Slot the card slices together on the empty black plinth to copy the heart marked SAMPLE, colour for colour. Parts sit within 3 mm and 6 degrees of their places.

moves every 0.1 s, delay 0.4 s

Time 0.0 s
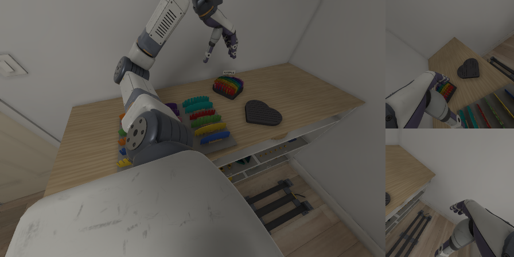C551 R618523285500600500593500536096t515488623i521606624m504606625r487607622l472604602e595507199 L525550377500600500407500464096t515512623i521394624m504394625r487393622l472396602e445558359 E569550

hold
R500498500 L500498500
R500494500e500494500 L500494500e500494500
R500488500e500488500 L500488500e499488500
R500483500e500483500 L500483500e500483500
R500478500e499480501 L500478500e502480501
R500474500e498477501 L500474500e503477502
R500477500e499478500 L500477500e501478501
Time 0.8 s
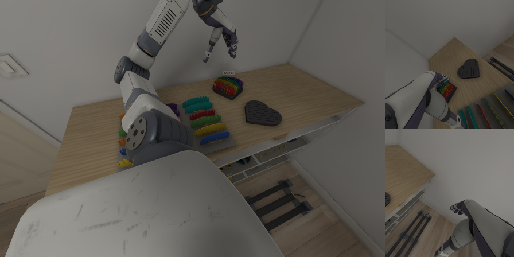C551 R618523285500600500593500536096t515488623i521606624m504606625r487607622l472604602e595507199 L525549377500600500407500464096t515512623i521394624m504394625r487393622l472396602e445558359 E569550

R500480500e500480500 L500480500e500480500
R500481500e500481500 L500481500e500481500
R500482500e500481500 L500482500e499481500
R500482500e501481500 L500482500e499481499
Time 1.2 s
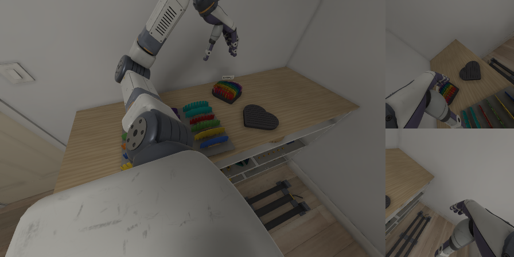C551 R618521285500600500593500536096t515488623i521606624m504606625r487607622l472604602e594506199 L525548377500600500407500464096t515512623i521394624m504394625r487393622l472396602e446557360 E569550

R500479500e500480500 L500479500e500480500
R500479500e500479500 L500479500e500480500
R499480500e500479500 L500480500e500480500
R500481500e501480500 L500480500e499480500
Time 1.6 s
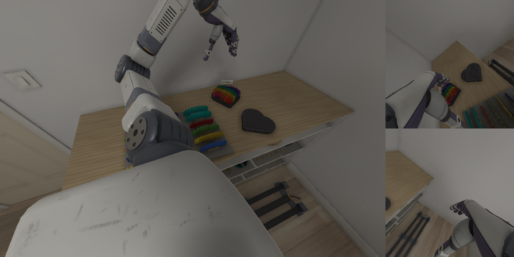C551 R618521285500600500593500536096t515488623i521606624m504606625r487607622l472604602e594507199 L525548377500600500407500464096t515512623i521394624m504394625r487393622l472396602e446557359 E569550

R500479500e500479500 L500479500e500479500
R500478500e500479500 L500479500e500479500
R500479500e500479500 L500480500e499479500
R500480500e500480500 L500480500e499479500
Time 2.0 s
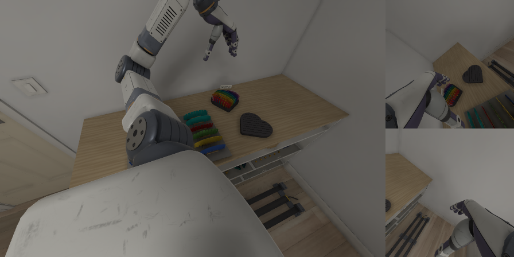C551 R618521285500600500593500536096t515488623i521606624m504606625r487607622l472604602e594507199 L525548377500600500407500464096t515512623i521394624m504394625r487393622l472396602e446558360 E569550

R500481500e500480500 L500480500e500480500
R500483500e501482499 L500483500e499482499
R500488500e503484498 L500488500e496484498
R500494500 L500494500
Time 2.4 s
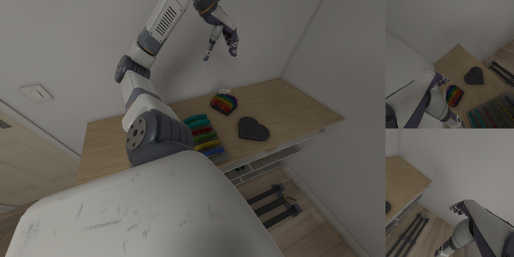C550 R618521285500600500593500536096t515488623i521606624m504606625r487607622l472604602e594507199 L525548377500600500407500464096t515512623i521394624m504394625r487393622l472396602e446557359 E569550

hold
hold
hold
hold
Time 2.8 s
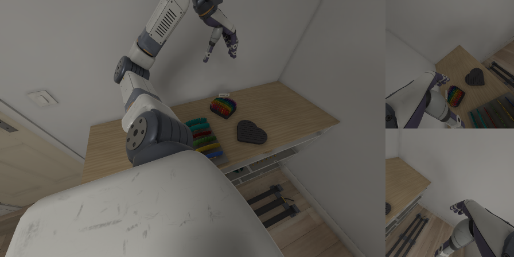C550 R618523285500600500593500536096t515488623i521606624m504606625r487607622l472604602e595508199 L525550377500600500407500464096t515512623i521394624m504394625r487393622l472396602e445558359 E569550

hold
B500500502
B500500507
B499500515
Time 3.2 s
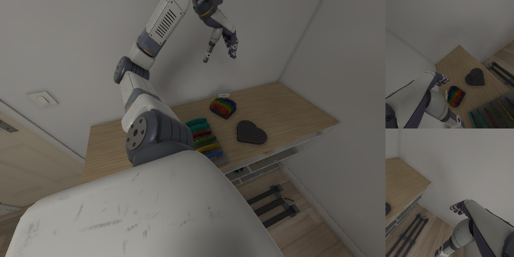C551 R618523285500600500593500536096t515488623i521606624m504606625r487607622l472604602e595507199 L525549377500600500407500464096t515512623i521394624m504394625r487393622l472396602e445558359 E569550

B499500523
B499500531
B499500538
B498500545
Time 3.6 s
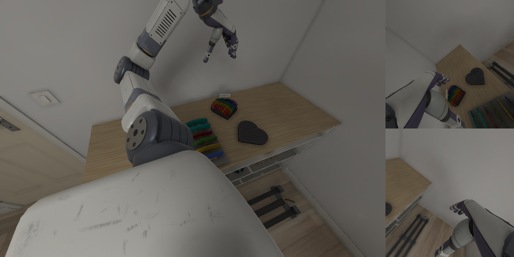C550 R618523285500600500593500536096t515488623i521606624m504606625r487607622l472604602e594507199 L525549377500600500407500464096t515512623i521394624m504394625r487393622l472396602e444558359 E569550

B498500550
B498500557
B498501562
B498501567
